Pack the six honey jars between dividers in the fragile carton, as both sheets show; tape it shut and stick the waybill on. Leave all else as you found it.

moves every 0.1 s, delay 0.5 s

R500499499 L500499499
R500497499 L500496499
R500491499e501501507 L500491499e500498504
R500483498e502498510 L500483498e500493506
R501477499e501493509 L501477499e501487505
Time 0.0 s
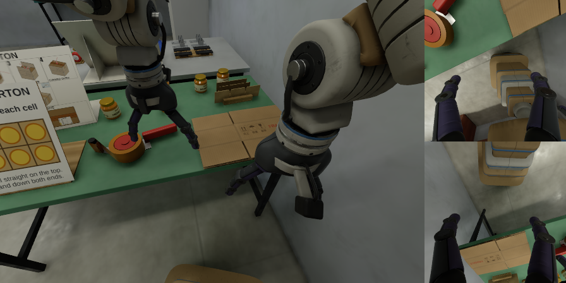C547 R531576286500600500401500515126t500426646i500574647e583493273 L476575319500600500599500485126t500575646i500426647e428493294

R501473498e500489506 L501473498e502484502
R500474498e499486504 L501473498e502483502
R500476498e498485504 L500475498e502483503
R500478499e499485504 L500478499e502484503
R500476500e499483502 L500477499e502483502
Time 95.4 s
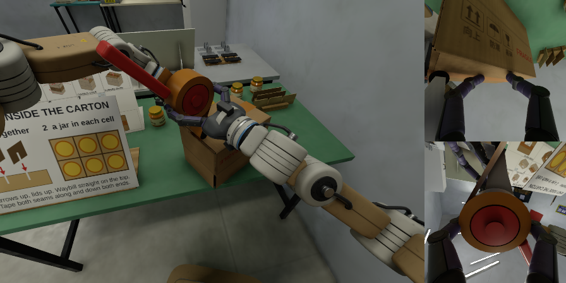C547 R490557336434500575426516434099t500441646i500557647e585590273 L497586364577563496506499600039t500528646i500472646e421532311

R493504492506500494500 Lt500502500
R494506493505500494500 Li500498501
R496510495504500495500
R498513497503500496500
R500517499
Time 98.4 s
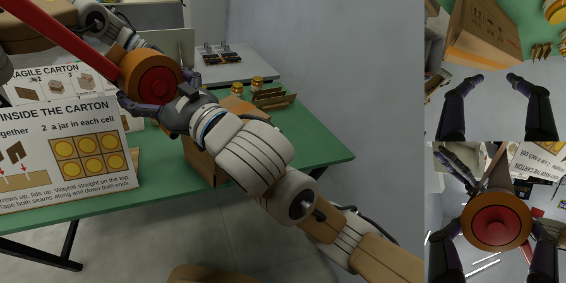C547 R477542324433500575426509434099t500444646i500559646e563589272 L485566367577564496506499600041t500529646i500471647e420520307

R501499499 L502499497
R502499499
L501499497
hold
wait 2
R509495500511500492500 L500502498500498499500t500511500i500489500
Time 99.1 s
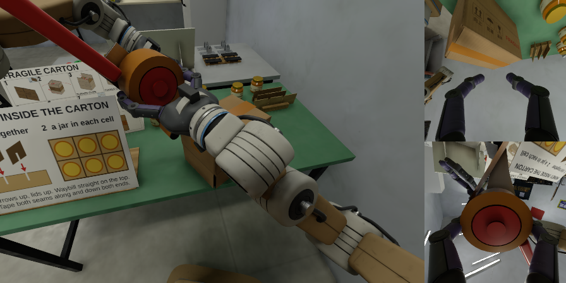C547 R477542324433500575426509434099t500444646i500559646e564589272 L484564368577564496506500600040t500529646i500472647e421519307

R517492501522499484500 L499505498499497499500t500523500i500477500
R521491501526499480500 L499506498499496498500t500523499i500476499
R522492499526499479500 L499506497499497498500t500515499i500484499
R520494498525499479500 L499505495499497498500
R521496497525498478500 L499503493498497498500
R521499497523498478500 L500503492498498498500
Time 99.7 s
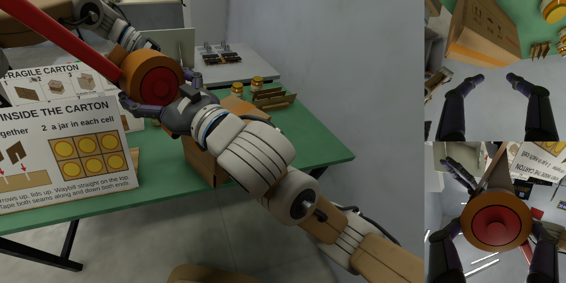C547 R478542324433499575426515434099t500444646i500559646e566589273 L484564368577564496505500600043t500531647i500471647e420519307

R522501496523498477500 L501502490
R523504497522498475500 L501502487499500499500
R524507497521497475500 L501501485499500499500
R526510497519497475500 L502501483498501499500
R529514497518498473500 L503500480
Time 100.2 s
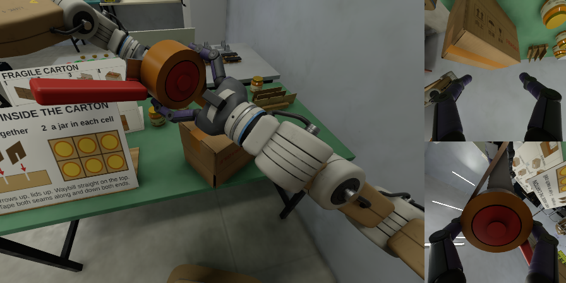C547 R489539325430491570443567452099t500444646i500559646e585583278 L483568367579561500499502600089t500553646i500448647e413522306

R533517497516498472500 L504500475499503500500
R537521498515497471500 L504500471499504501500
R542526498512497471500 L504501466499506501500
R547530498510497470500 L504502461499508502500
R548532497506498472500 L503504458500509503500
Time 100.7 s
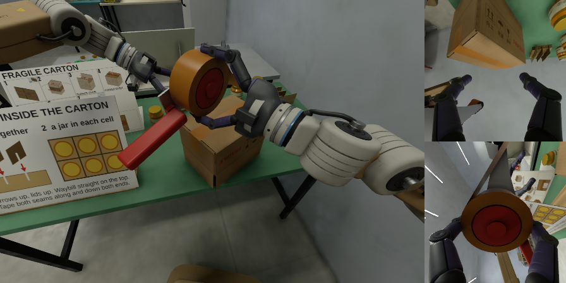C547 R500543323423497564482597484099t500444646i500560646e606571277 L483569361580559498498505600089t500554646i500448647e406524304

R550534496503498473500 L502505456501509504500
R550535494499498475500 L501507455501510504500
R549536492497498478500 L499509455501511504500
R547538490494499480500 L498512456502511505500e494498495
R544539488492499482500 L498513458502510505500e496495495
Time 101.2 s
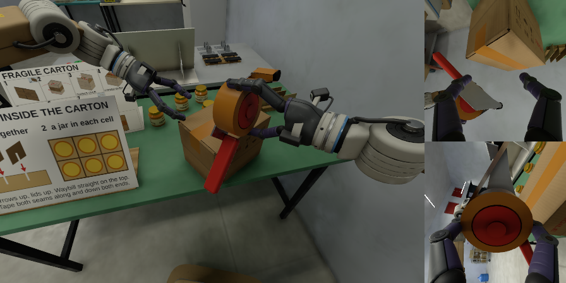C547 R520556323424520562533594510099t500444646i500560646e626558267 L485571346579561491506506600089t500554646i500448647e398525300

R543541485490498483500e509492483 L498516459503510505500e496498497
R541542483489498484500e506494486 L498518462503509504500
R539543481488498484500e505496490 L499520465503508502500
R536543478487497485500 L500520469503506501500
R534542476486497486500 L503519473502503500500
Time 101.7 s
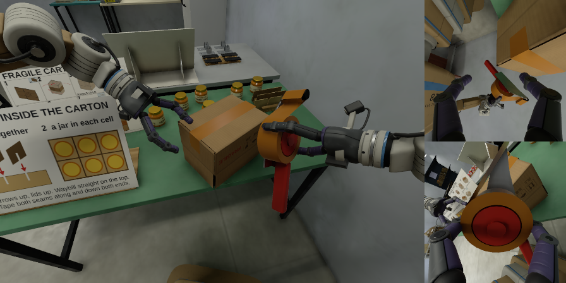C547 R546576320437550559568572512099t500444646i500560646e638551253 L485575323572567480523504597089t500554646i500448647e392525296

R534541474485496485500 L506518476502501498500
R535541472485495484500 L510518480501498496500
R535538472485494483500 L512517484500496495500
R537537470485493482500e495497512 L516517488498492493500
R538533470485492481500e494490516 L518515494497488492500
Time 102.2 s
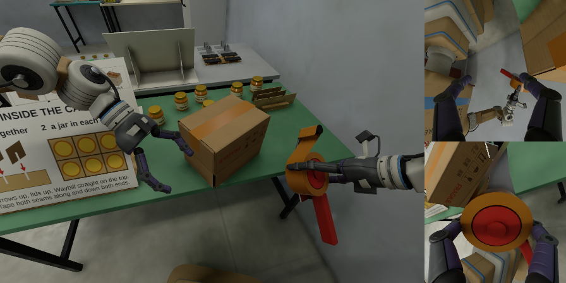C547 R567600311453576545586551504099t500444646i500559646e642548245 L484585305565572475536501593089t500554646i500448647e389527294

R542528470485490479500e493485519 L519515500495482491500
R542522472485489479500e491485522 L517513504494480491500
R528511482490492486500e493490516 L510508504495486493500
R511502493e495495510 L503502502498494497500
hold
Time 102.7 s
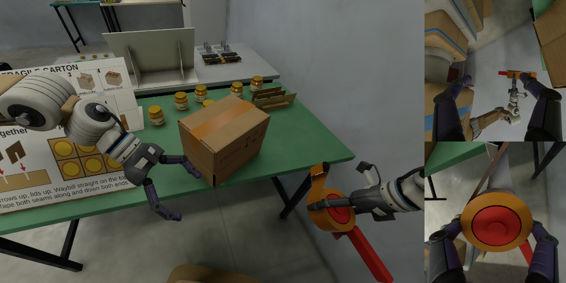C547 R586622296474595518596526502099t500444646i500559646e641550246 L491595296570568478531498595089t500554646i500447647e388535295

hold
hold
L499499499
R498497500500500499500
R497497500 L498499500
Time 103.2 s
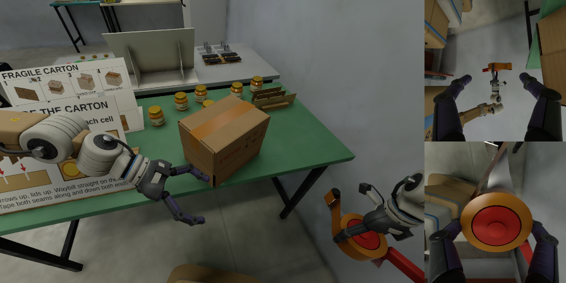C547 R604633285499600497599502514099t500444646i500559646e639545252 L498601297581558492508503600089t500554646i500447647e388545295

hold
hold
hold
R500496499 L499497499
R500490499e500500498 L499491499e498504497
R499481500e500496497 L499483499e498504495
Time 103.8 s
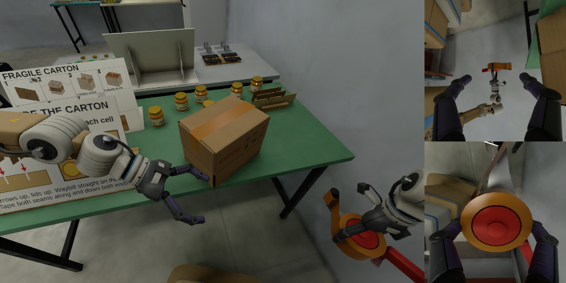C547 R603633285499600497599501514099t500444646i500559646e638545254 L498601297581558492508503600089t500554646i500447647e387545295

R499474500e499489497 L500476499e499499495
R499470499e499483498 L500471499e500494496
R499469499e499478499 L500470499e500491496
R499471499e499475500 L499472499e501489497
R499474499e499477501 L499476499e501490497
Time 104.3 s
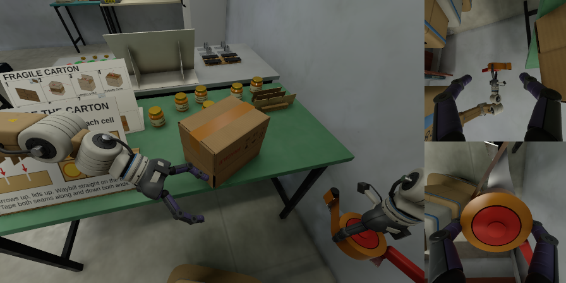C547 R603633286499600497599501514099t500444646i500559646e638547253 L497601298581558492508503600089t500554646i500447647e387547294

R499477499e499480501 L499479499e502493497
R499480499e499481501 L500481499e503495497
R499487499e498486501 L500488499e503499496
Le503504497
hold
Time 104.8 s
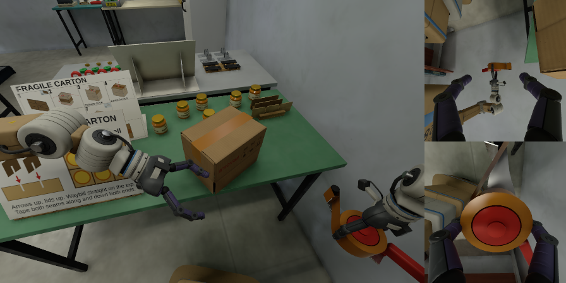C547 R603631287499600497599501514099t500444646i500559646e638550253 L498599299581558492508503600089t500554646i500447647e386556293

hold
R500496500
hold
B501499502
B504495510
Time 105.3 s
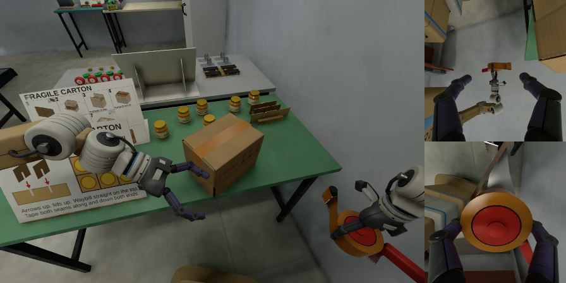C547 R603634287499600497599501514099t500444646i500559646e638550254 L498601300581558492508503600089t500554646i500447647e387562291

B509490521
B515485533
B520480544
B524476554
B528472563
B532469570
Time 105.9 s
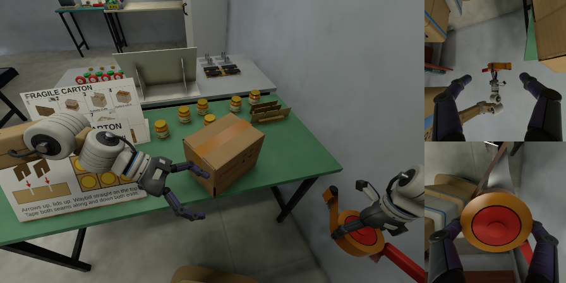C547 R603633288500600497599501514099t500444646i500559646e638550255 L498601299581558492508503600089t500554646i500447647e388562291

B535466575
B538464581
B538464582
B538464583
B538465581
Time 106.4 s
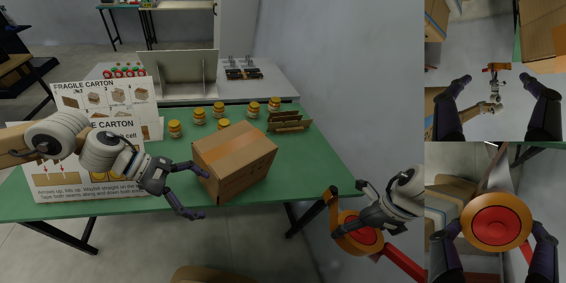C547 R603633288500600497599501514099t500444646i500559646e638550254 L498601300581558492508503600089t500554646i500447647e388562292

B536466577
B533468573
B530470567
B527474558
B523478549
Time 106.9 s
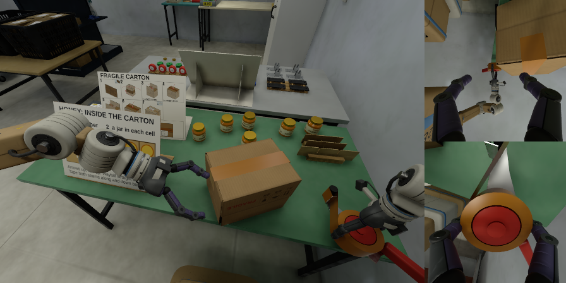C547 R603633288499600497599501514099t500444646i500559646e637550254 L498601300581558492507503600089t500554646i500447647e387562291

B518482540
B512488527
B507493516
hold
hold
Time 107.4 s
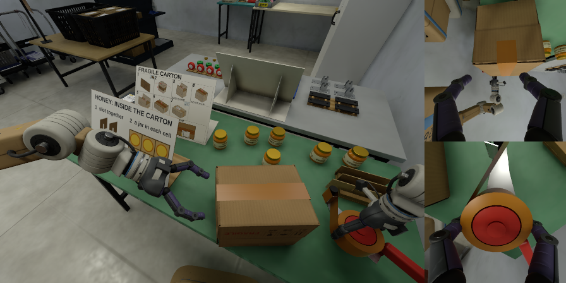C547 R603633287499600497599501514099t500444646i500559646e638550257 L498601299581558492507503600089t500554646i500447647e387562290

hold
hold
R497495500502500499500
R494495500503501499500e500497501
R495508500e499497503
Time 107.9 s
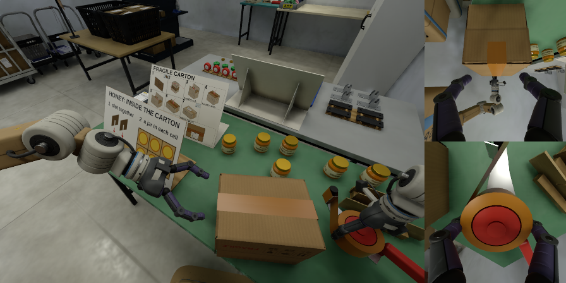C547 R603633287500600497599501514099t500444646i500559646e637549253 L498601299581558492507503600089t500554646i500447647e387562291

R497524499e497501506
R499532499e495503509
R500532499e495508507
R500525499501500500500e496510504
R499519499t500519500i500467499e497508503
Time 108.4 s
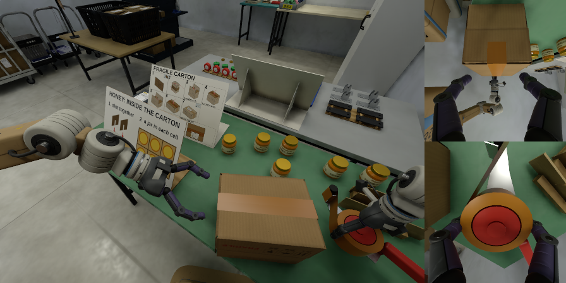C547 R602633288500600499599500513099t500444646i500559646e638549254 L498601299581558492508503600089t500554646i500447647e387562291

R499510499t500506500i500489501e498505502
Rt500499500i500501500
Rt500497500i500503500
Rt500495500i500505500
Rt500488500i500513500
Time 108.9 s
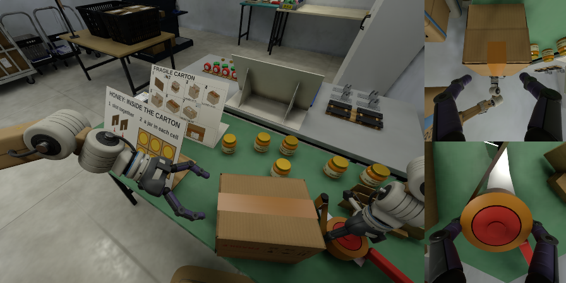C547 R602648288500600499599500513099t500444646i500559646e636552257 L498601299581558492507503600089t500554646i500447647e387562291

Rt500491500i500510500
Rt500494500i500505500
Rt500497500i500499500
hold
hold
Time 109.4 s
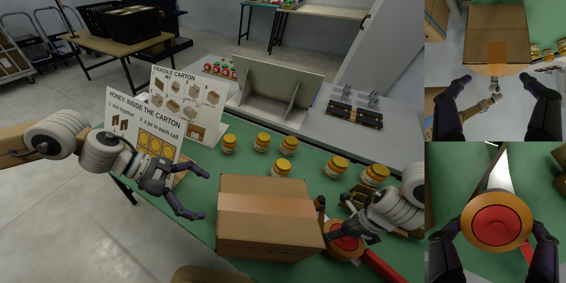C547 R602651288500600500599500513109t500439646i500564646e635553257 L498601299581558492508503600089t500554646i500447647e388562291

hold
hold
hold
hold
hold
hold
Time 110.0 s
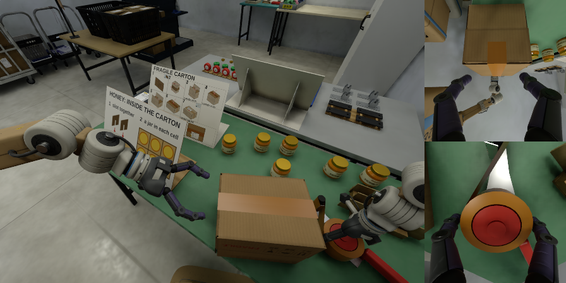C547 R602651288500600500599500513126t500428646i500571646e635553257 L498601299581558492508503600089t500554646i500447647e388562291

R500498500
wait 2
R500499499
R500497499
R500489499
R500478499
R499466499
R499456499e503471500
R499452499e502461501
R500453499499502500500t500506500i500493500e500459500 L499499499
R498472501496512504500t500513500i500487500e498475501 L499500499500500499500
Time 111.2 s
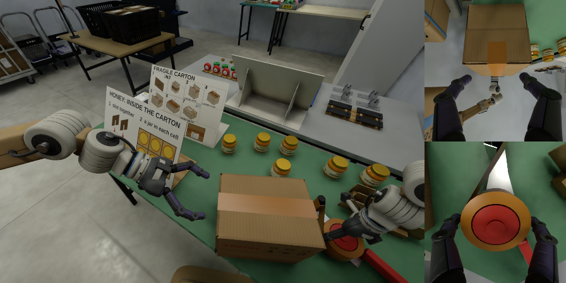C547 R602649288500600500599500513126t500428646i500571646e636552257 L498601299581558492508503600089t500554646i500447647e388562291

R495491503493524508500i500488500e498494502 L499502499499500499500
R495500504490530509500t500509500i500488500 L498503499499500499500
R497501504489531509500t500505500i500495500 L497503499499500499500
R499500504489530508500t500504500i500495500 L495503499
R500500503489531508500t500496500i500495500 L494504499
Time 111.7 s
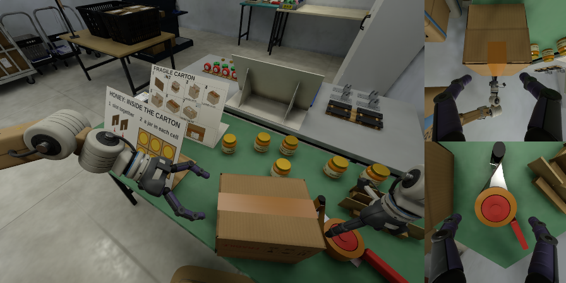C547 R602628288500600501599500512123t500430646i500570646e638537255 L498601299581558492508503600089t500554646i500447647e388562291

R500498503489530507500t500505501i500481500 L493504500
R501498502487530508500t500502499i500500501 L492504500
R501497503487529508500t500504499i500504500 L492504500501499500500
R500497503487530509500t500500499 L491504500502499501500
R499497502486529509500 L491505499
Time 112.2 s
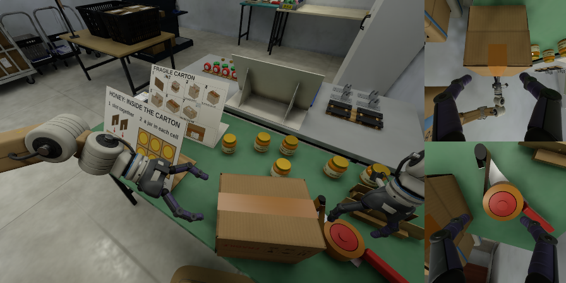C547 R600627290483598488592512462093t500445646i500555646e637537256 L497603299582556491508504600089t500554646i500447647e386563289

R499496502486528510500 L491506499502500502500
R496496502486528511500 L492507500502500502500
R493497501487528513500 L493509501503500502500
R486498500488527516500 L497513501
R477496499492525519500 L503517500502500501500
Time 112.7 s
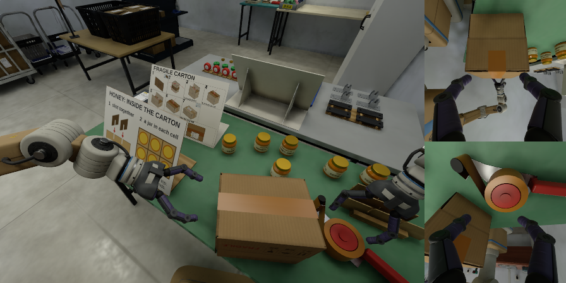C547 R600626292461590482557508418088t500447646i500551647e638541255 L493605300582557493507503600089t500554646i500447647e383563286

R464489500501519519500 L516521499500500499500
R456482500510512517500 L525522498499501497500
R469484500510506511500 L518514498
R485491499
hold
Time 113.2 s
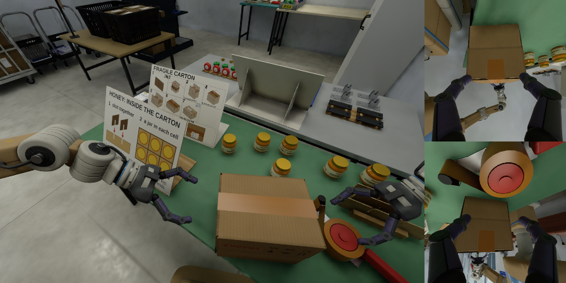C547 R596624293435575487511493401090t500446646i500553647e639547252 L489610300580559495507500600089t500554646i500447647e382564284

L499499499
hold
hold
R492509500501500500500 L506509498
R484518500 L512519497
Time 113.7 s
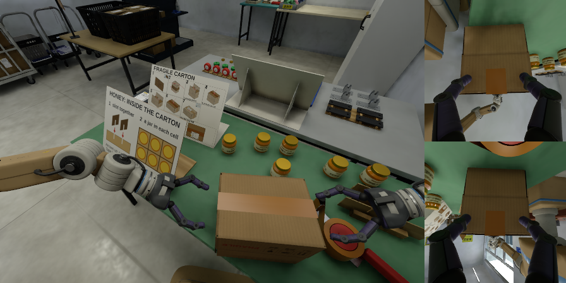C547 R581619294419558506492499400090t500446646i500553647e644552238 L497619300582557493508500600089t500554646i500447647e388572287

R482518501 L514519497
R484512501e496505508 L513512497
R485504500 L512504497
R487498500 L511499498
R491489499 L507489498
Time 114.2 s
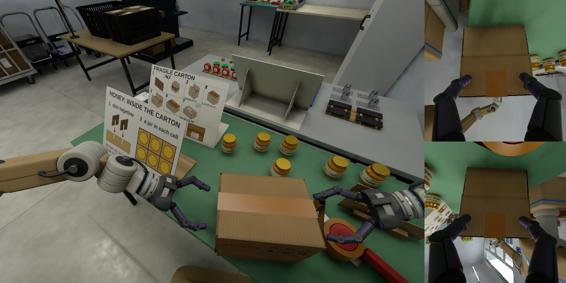C547 R579622294418557506492500400090t500446646i500553647e644553238 L499622300582557493508500600089t500554646i500447647e389573287

R491480500499501501500 L507480499498499499500
R492477503491501507500 L507476503489499494500i500501501
R493479506481502514500 L506478506478498489500
R493483507476504518500i500498502 L506481509472497486500
R493487507475506519500i500497502 L506485508471496487500i500502502
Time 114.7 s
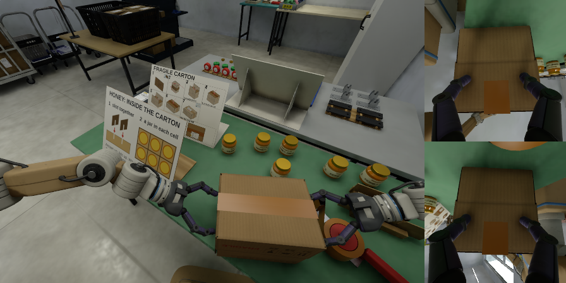C547 R573626295419558506492500400091t500446646i500554646e642556241 L504626299581558493508500600091t500554646i500446646e394578289

R493491505474507518500 L506489507471494487500t500500501
R493495504474508517500t500500501 L506494506471492488500
R492499502474510516500t500500501i500496502 L506498504471491489500i500503502
R492500501474511516500 L507499501471490490500
R492500499474512515500 L507499499471489492500i500504502
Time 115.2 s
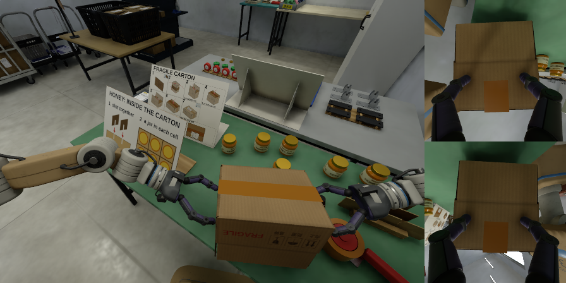C547 R573616297410543496491472404091t500447646i500555646e640555246 L504617302588543479509529595091t500554646i500446645e394576289

R492501498474513514500i500497502 L507500498471488493500
R492502497474514512500 L507502497472487495500i500504502
R491504497474515511500t500503500 L506504497472486496500i500505502
R490506498473516509500i500498502 L505505498472486498500e499517474
R489506499474516508500 L504506498472486500500e498514474
